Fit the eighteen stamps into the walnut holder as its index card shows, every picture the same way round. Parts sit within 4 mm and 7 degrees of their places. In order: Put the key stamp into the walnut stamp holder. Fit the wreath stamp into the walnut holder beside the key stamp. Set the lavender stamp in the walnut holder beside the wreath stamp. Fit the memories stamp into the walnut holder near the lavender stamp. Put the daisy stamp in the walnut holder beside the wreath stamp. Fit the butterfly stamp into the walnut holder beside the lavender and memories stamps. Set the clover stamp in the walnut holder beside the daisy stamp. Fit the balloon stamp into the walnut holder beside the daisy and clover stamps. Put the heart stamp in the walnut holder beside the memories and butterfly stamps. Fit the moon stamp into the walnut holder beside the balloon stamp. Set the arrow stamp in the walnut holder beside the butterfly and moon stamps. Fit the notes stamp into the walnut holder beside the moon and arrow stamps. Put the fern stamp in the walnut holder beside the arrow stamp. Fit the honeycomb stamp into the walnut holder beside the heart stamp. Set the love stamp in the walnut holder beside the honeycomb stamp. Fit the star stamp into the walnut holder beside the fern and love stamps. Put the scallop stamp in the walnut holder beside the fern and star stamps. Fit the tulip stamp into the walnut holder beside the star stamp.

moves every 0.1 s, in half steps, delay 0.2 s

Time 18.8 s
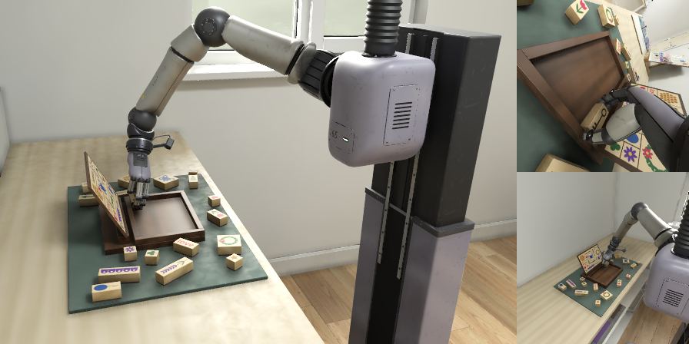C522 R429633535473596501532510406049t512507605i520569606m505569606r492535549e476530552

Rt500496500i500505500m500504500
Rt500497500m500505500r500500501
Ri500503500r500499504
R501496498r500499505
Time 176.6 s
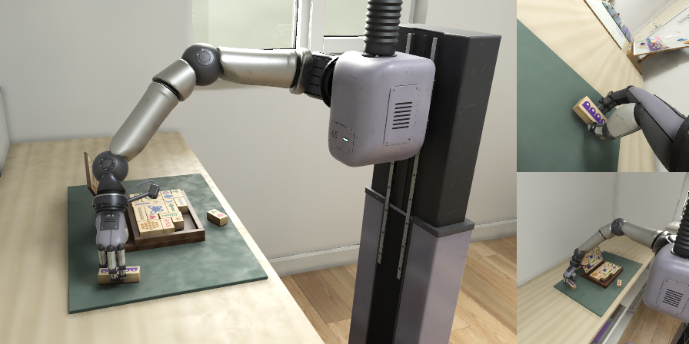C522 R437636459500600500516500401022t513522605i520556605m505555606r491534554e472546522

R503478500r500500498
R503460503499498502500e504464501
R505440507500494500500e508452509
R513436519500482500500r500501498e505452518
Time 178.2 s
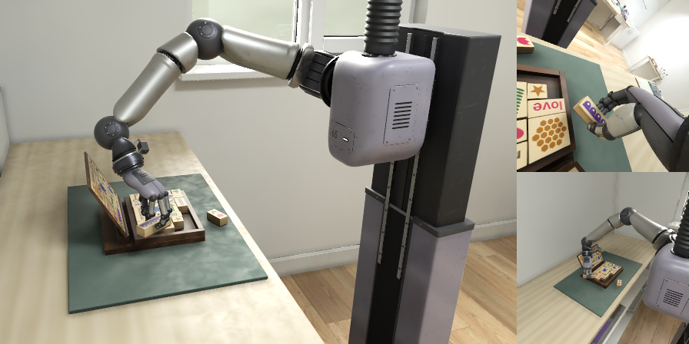C522 R450622487500600500586500449021t513522605i519556605m505555606r491535549e473534536

R536498571502436501500
R537500570500438500500
R536500568500440500500
R533502563501444498500
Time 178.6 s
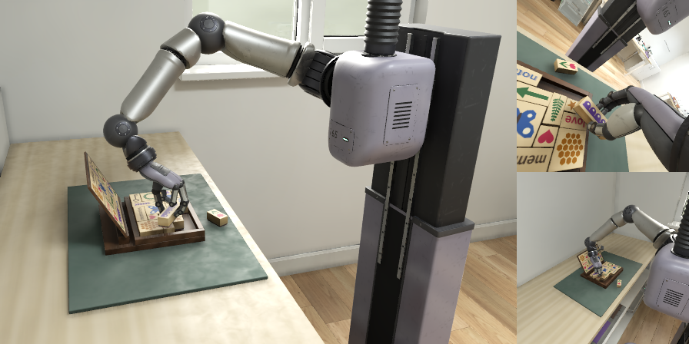C522 R456622501500600499599500487021t513522605i519556605m505555606r491535549e473531539

R528504553503452500500e509480505
R521506540502464501500
R515508526500476500500
R509508514500486500500t499507499
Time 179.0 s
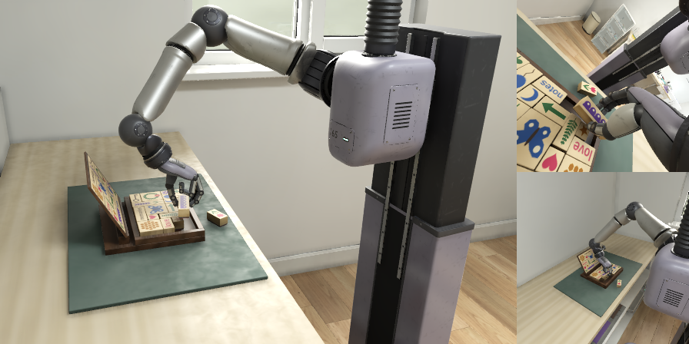C522 R462623512500600499598500522021t513522605i519556605m505555606r491535549e475528543

hold
hold
hold
R501502498502496501500
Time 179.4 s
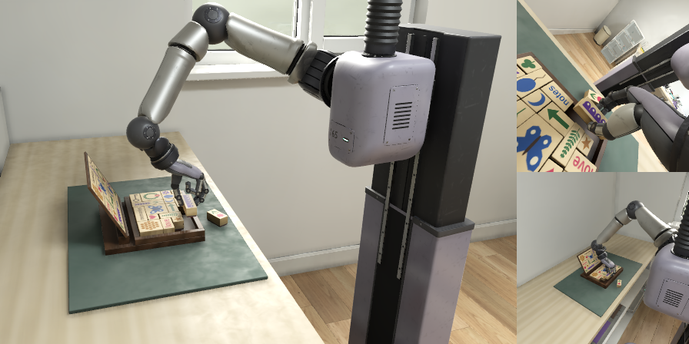C522 R464624516500600499594500533022t512522605i519556605m505555606r491535549e475527543

R501506498502492501500
R501512498
R501514498500496500500
R497512497
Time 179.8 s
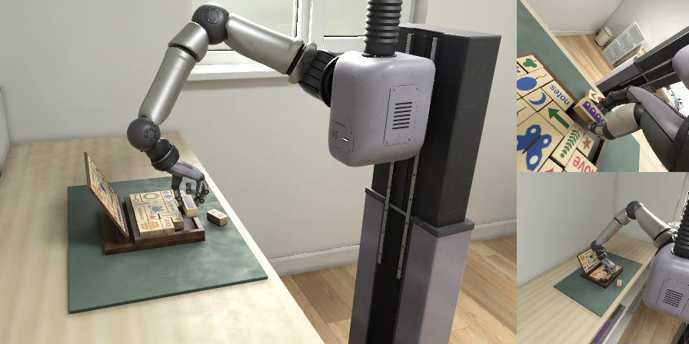C522 R464625516500600500594500535022t512522605i519556605m505555606r491535549e475527542

R493508496
R493504496
R497502497
R501506498
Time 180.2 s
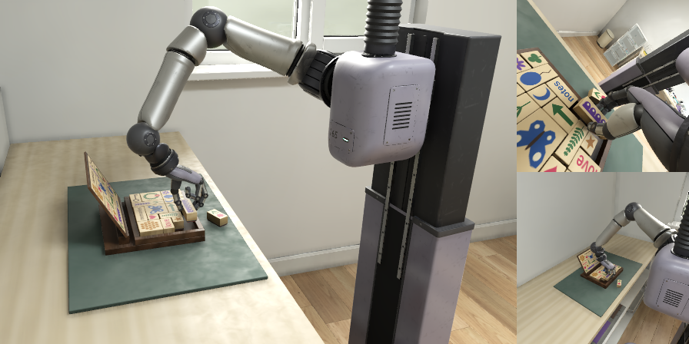C522 R463628516500600500593500537022t512522605i519556605m505555606r491535549e474529541

R501508498
R500508503
R499502504
R500500506
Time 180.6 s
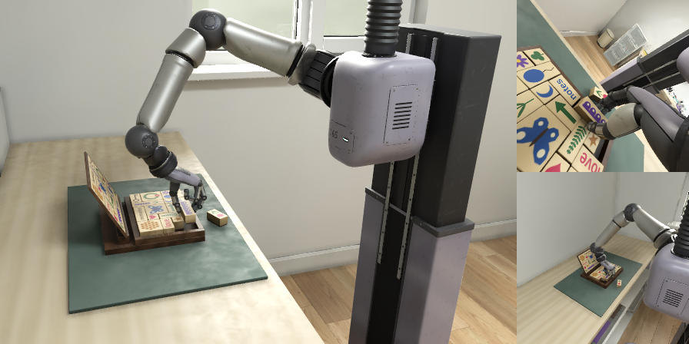C522 R462629515500600500593500537021t512522605i519556605m505555606r491535549e474530540

hold
hold
R501498498
hold
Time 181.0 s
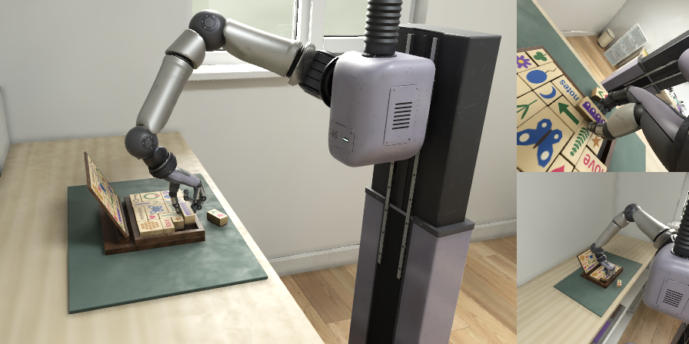C522 R462629516500600500593500537022t512522605i519556605m505555606r491535549e474531541

Rt500505499i500498500
Rt500502500i500499500m500499500
Rt500499500i500501500m500501500
Rt500498500i500502500m500502500
Rt500497500i500504500m500503500
Rt500496500i500505500m500504500
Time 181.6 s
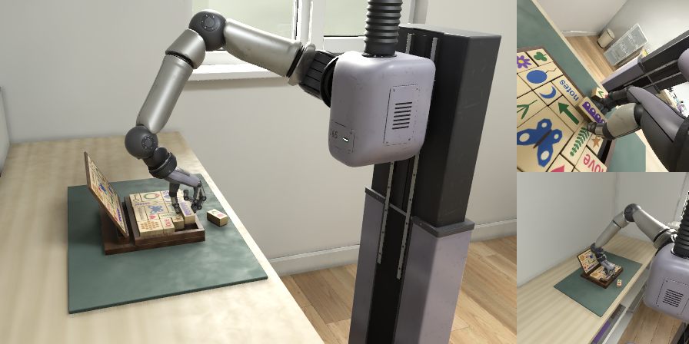C522 R462629516500600500593500537024t512520605i519557605m505556606r491535549e474531540

Rt500496500m500505500r500499503
Ri500502500r500499504
Rt501499499r500499505
Rr500500504
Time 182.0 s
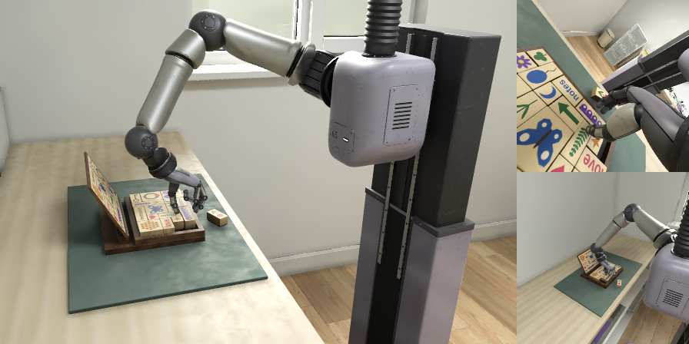C522 R462629516500600500593500537032t512517605i519562605m505561606r491534550e474531540

R503496500t500498499i500503500m500503499
R503486500t500489500i500511500m500511499
R503476500500502500500t500486500i500515500m500514499
R509472502500514500500m500512500
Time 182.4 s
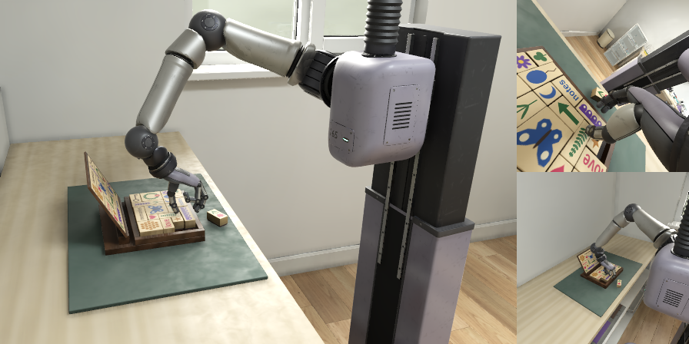C522 R462629516500600500593500537036t513515604i520563605m505564605r491534555e474530541

R517474505500530500500
R527484508500548500500
R535494512500562500500
R539504513500570500500
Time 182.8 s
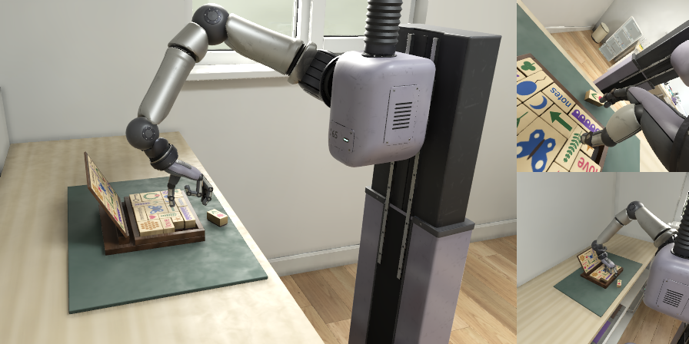C522 R464625517500600500597500526062t513502604i520577605m505577605r491534555e475528544

R539508513500572500500
R539510513500572500500
R539510513501572498500
R540512511498570499500
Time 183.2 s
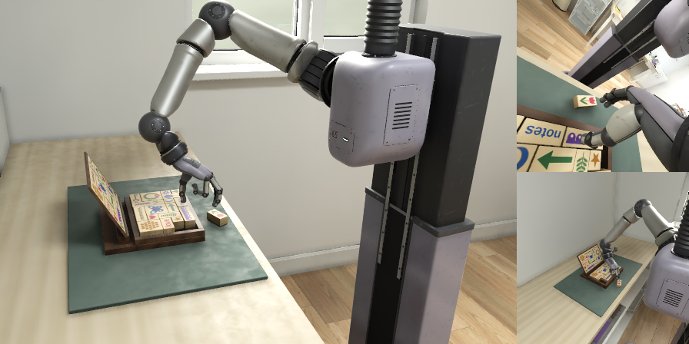C522 R470626519500600500599500484063t513502604i520577605m505577605r491534555e478526554

R538512512498568499500
R533512511500560500500
R527512508500548500500
R520512504500534500500
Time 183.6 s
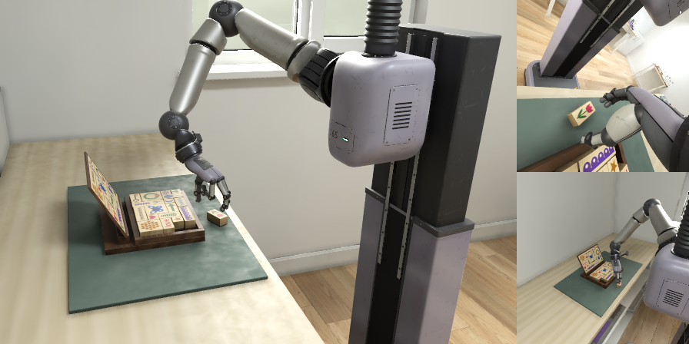C522 R477628522500600500582500443063t513502604i520577605m505577605r491534555e483525566

R513512503500520500500
R507508501500510500500
hold
hold
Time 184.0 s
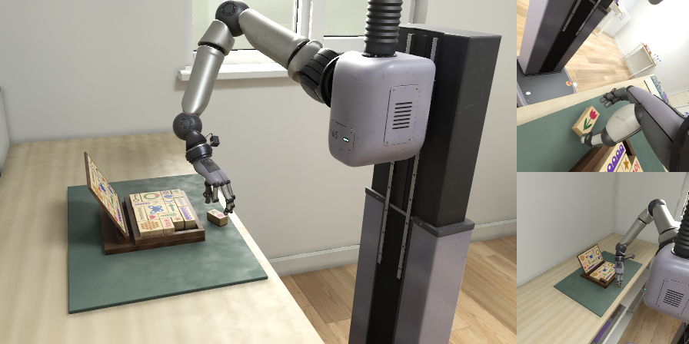C522 R480630523500600500569500428063t513502604i520577605m505577605r491534555e486526572

hold
R500510500
R500520500
R500526497
R500524497
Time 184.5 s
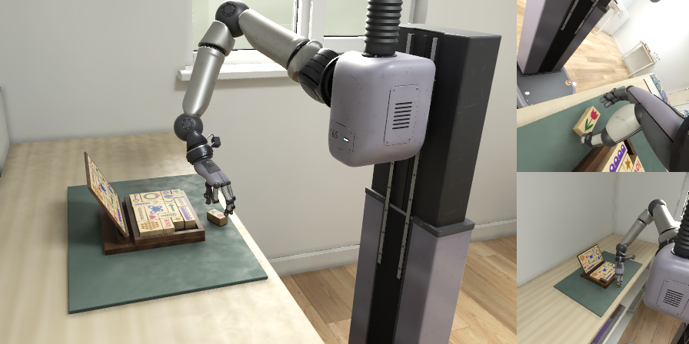C522 R480631523500600500569500427063t513502604i520577605m505577605r491534555e486527572

R501516498
R501508498t500506500i500495500m500496500
Rt500507500i500494500m500495500
Rt500507500m500495500
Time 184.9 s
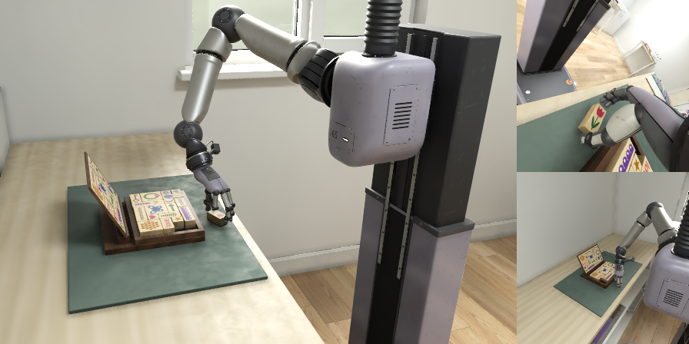C522 R480635523500600500569500427063t513502604i520577605m505577605r491534555e484530571

Rt500506500i500495500m500495500
Rt500505500i500495500m500495500
Rt500500501i500499500m500495500
Rt500502500i500499500m501500500
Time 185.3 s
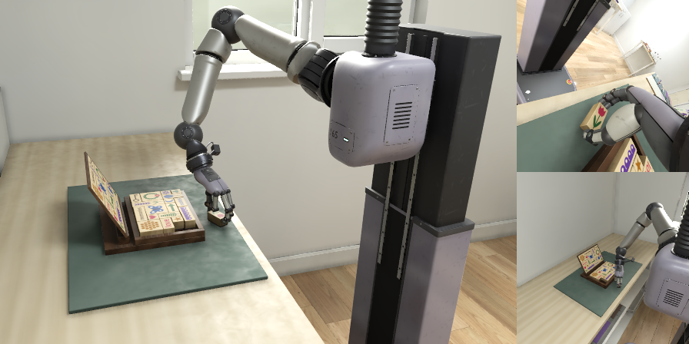C522 R480636523500600500569500427050t513509604i520571605m505572605r491534555e484530571

Rt500507500i500498500m500499500r500500499
Rt500509499i500497500r500500497
Rm500497499
R501496498i500496500
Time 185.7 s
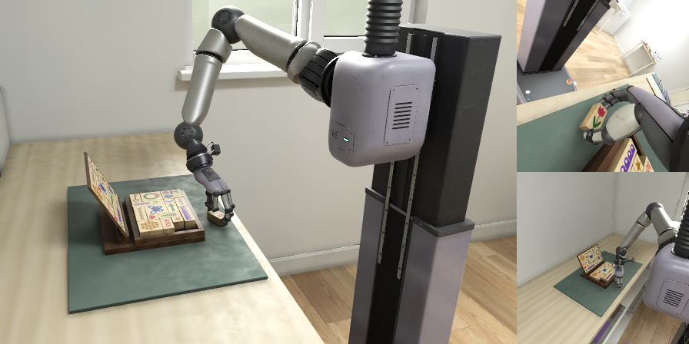C522 R480636523500600500569500427049t513509605i520570605m505571605r491534555e484530571

R501484498t501506500r500500498
R501468498501502498500r500500498
R498452496501510498500r500500498e520462501
R495444490500522500500
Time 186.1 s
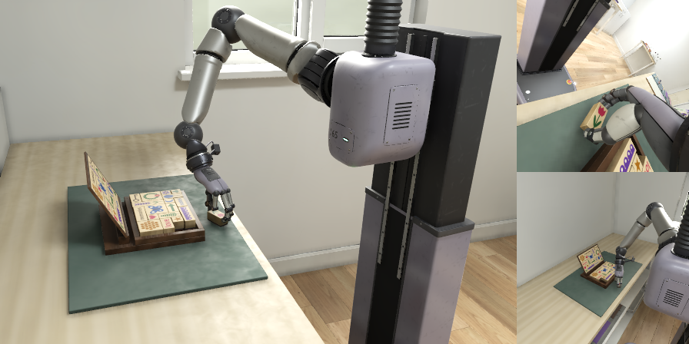C522 R480635523500600500569500427048t512510604i520570605m505571605r491534552e484530571

R489452482500542500500
R484464476500560500500m500497500r500501499
R482478471500572500500
R481488470500576500500
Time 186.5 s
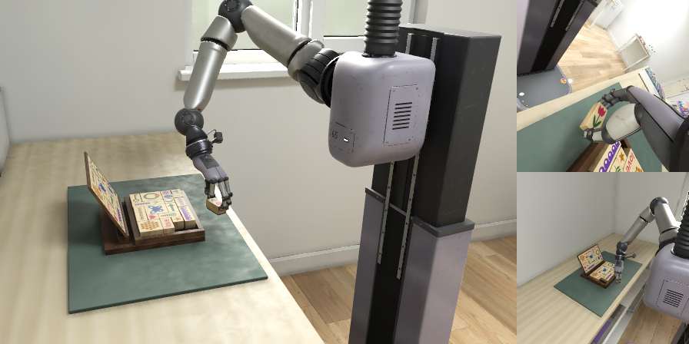C522 R479626522500600500559500419048t513510605i520570605m505570605r492534550e489523573

R479494469500578500500
R478496470500578500500
R478496470500578500500
R479496469500578500500
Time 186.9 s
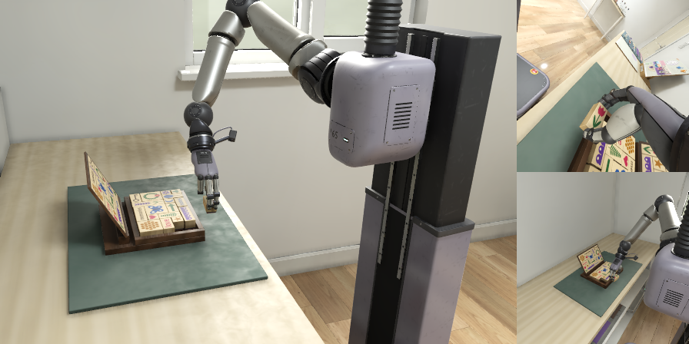C522 R475624517500600500517500401048t513510605i520570605m505570605r491535549e493521576

R479496469500578500500
R479498469500578500500
R479498469500578500500e481524497
R479496469502578501500
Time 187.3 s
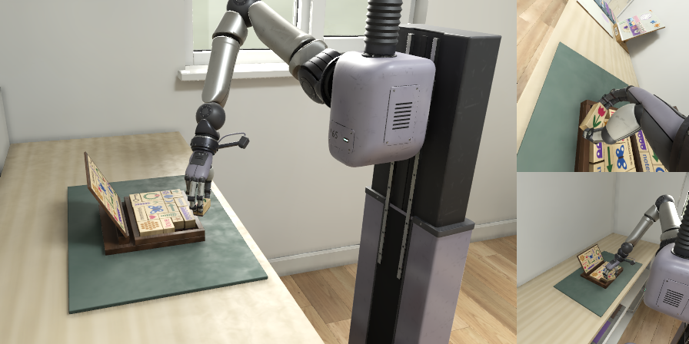C522 R471623511501600500468500405048t513510605i520570605m505570605r491535549e493521576

R480496472502578501500
R480498472500576503500
R483500474499566502500
R484502478499556502500
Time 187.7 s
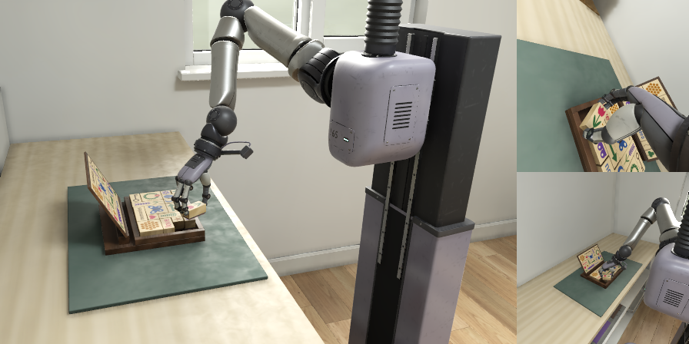C522 R467623506501600500427501431048t513510605i520570605m505570605r491535549e488525574

R489506485500540500500
R494508489500524500500
R498506493
R500502497500504503500
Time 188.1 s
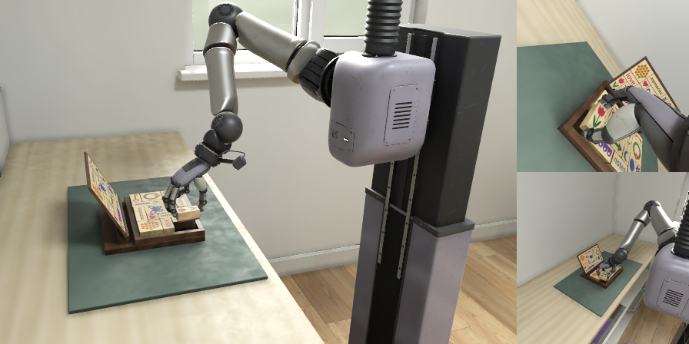C522 R464623502500600499407500462048t513510605i520570605m505570605r491535549e482528566

R501500498
R501500498500500500500
hold
hold
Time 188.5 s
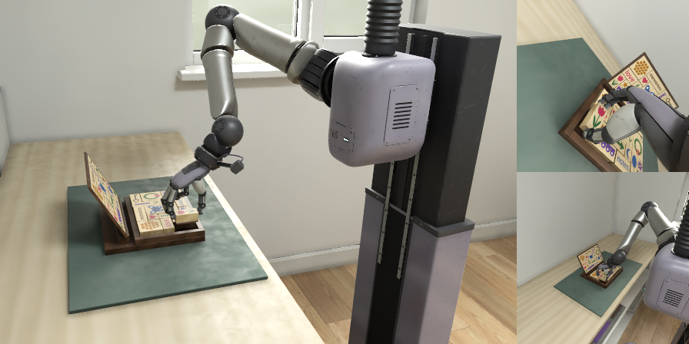C522 R464624501500600499406500467048t513510605i520570605m505570605r491535549e481529564

R503502500
R504506501502502501500
R504512501
R503516500
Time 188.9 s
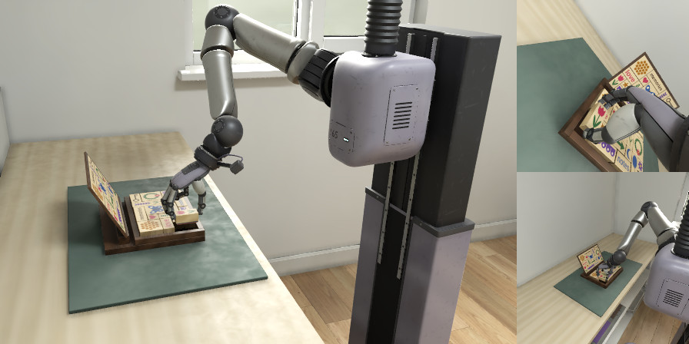C522 R464625501500600499406500467048t513510605i520570605m505570605r491535549e481529564

R496514502
R493508505t502507499e501510511
R493504505
R497502503
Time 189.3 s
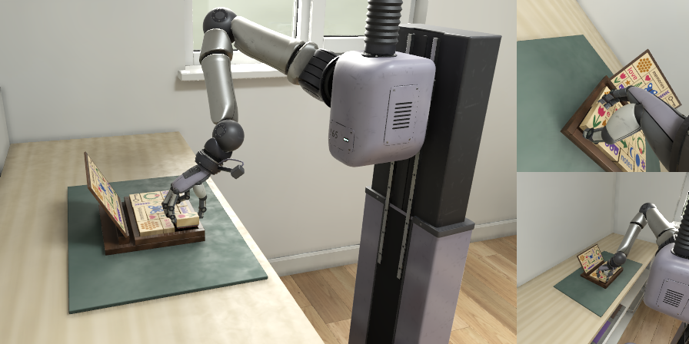C522 R464627502500600500405500468048t513510605i520570605m505570605r491535549e479531563

R500506500
R501510498
hold
Rt499507500
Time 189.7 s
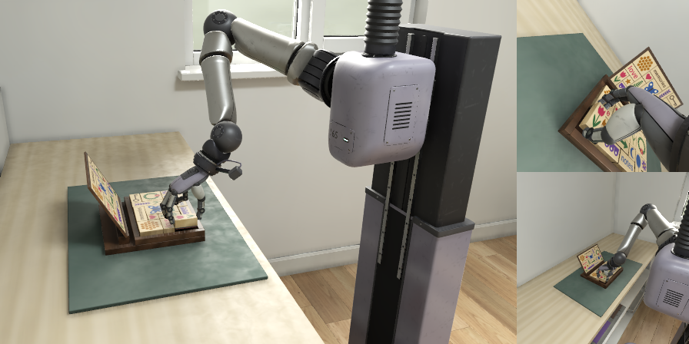C522 R463628503500600500405500468047t514510604i520570605m505570605r491535549e480532565

hold
hold
Rt500503500i500498500m500499500
Rt501500500i500501500m500499500
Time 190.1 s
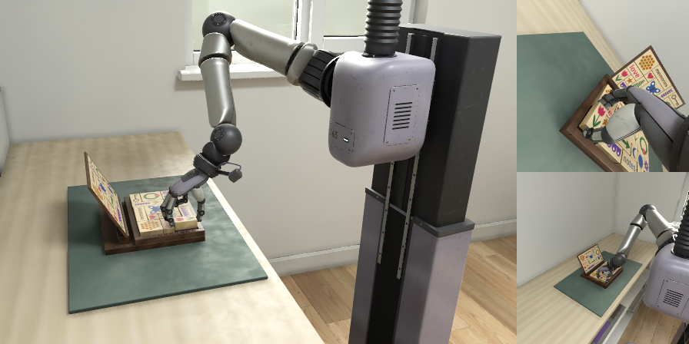C522 R463629503500600500405500468048t514510605i520570605m505570605r491535549e479533564

Rt501498500i500502500m500502500
Rt501497500i500503500m500503500
Rt500496500i500504500m500504500
Rt500495500r500500501
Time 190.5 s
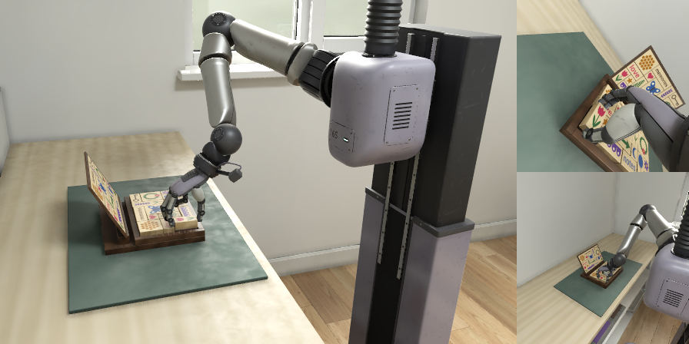C522 R463629503500600500405500468050t514509605i520571605m505571605r491535549e479533564

Rt499496500m500502500r500499503
Rt499498500r500499504
R501492498t499499500i500501500m500501500r500499504
R501476498r500500503
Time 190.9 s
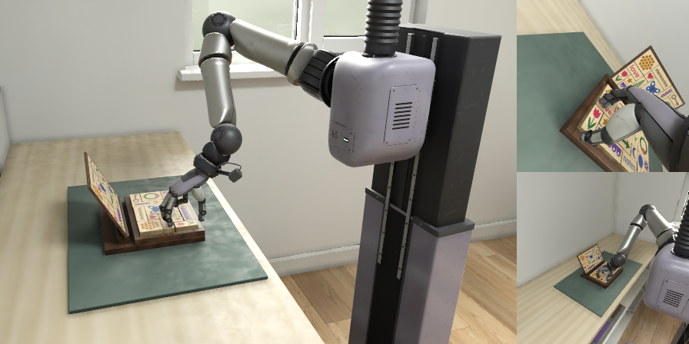C522 R463629503500600500405500468058t514504605i520575605m505574605r492535550e479533564

R495458512500498500500r500500502
R485446532500496500500
R469444563500492500500
R454452592500488500500
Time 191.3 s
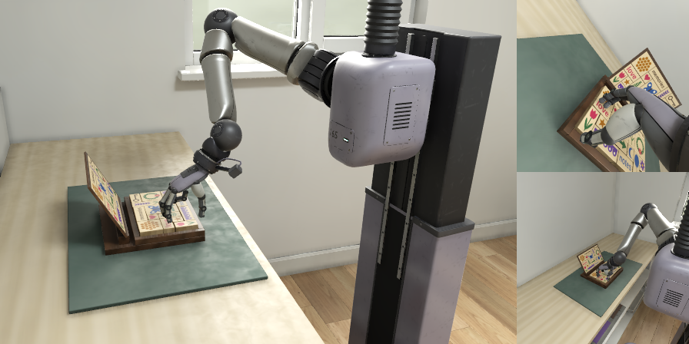C522 R463626503500600500405500467060t513503605i520576605m505575605r492534555e481530566

R442462614500486500500
R436472625500486500500
R434476631502486501500
R432478632503486500500
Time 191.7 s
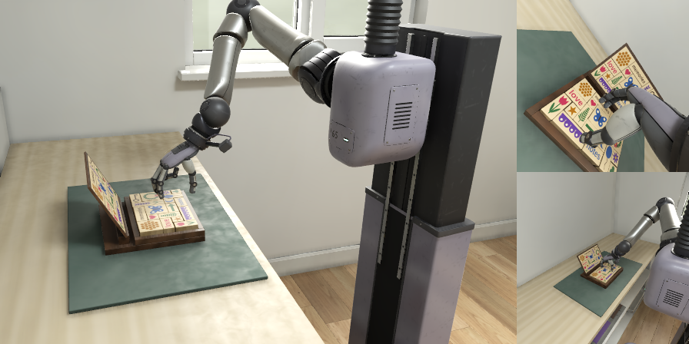C522 R455617518500600500408500461060t513503605i520576605m505575605r492534555e495523580

R434480633501484498500
R434480633501484498500
R440482623500486500500
R448484606502488501500e487502491
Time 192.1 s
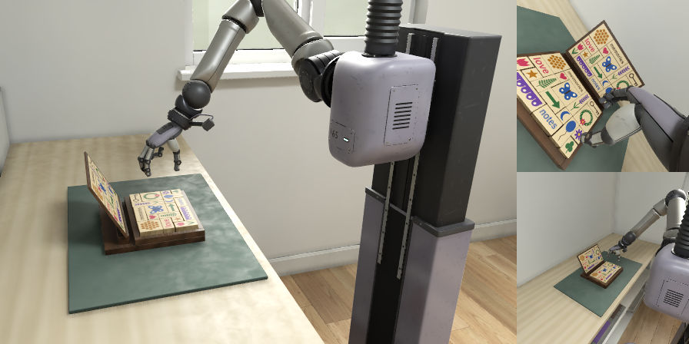C522 R443614541500600500412500453060t513503605i520576605m505575605r492534555e503513580

R461488581502490501500
R471490554
R484494531500496500500
hold
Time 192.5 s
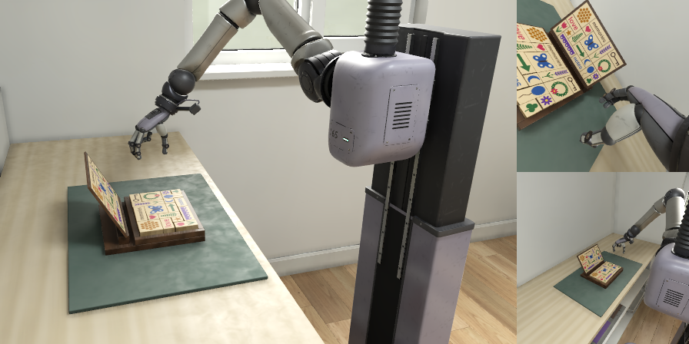C522 R433611562500600500416500446060t513503605i520576605m505575605r492534555e502513579

hold
R501498498
hold
hold
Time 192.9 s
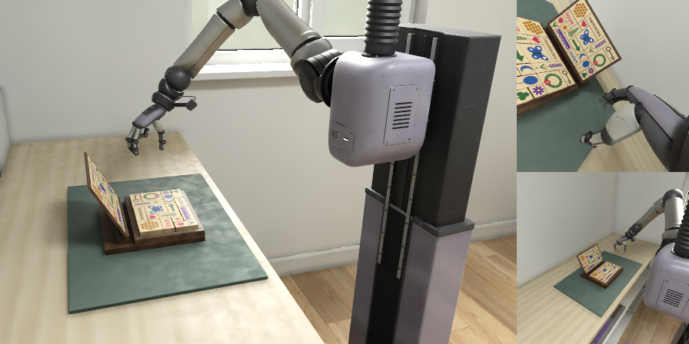C522 R431610566500600500417500444060t513503605i520576605m505575605r492534555e501514578

hold
hold
hold
hold
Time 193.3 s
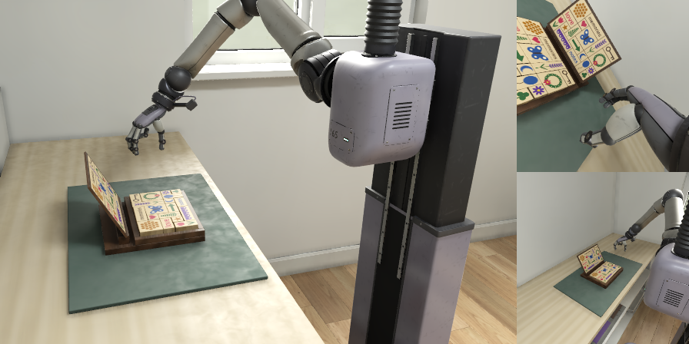C522 R431610566500600500417500444060t513503605i520576605m505575605r492534555e501514579

hold
hold
hold
hold
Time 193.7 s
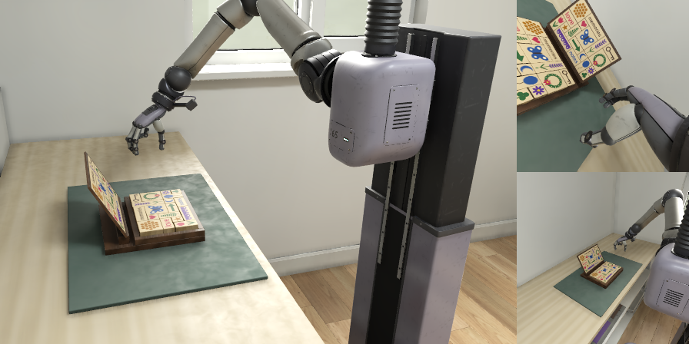C522 R431610566500600500417500444060t513503605i520576605m505575605r492534555e501514579

done
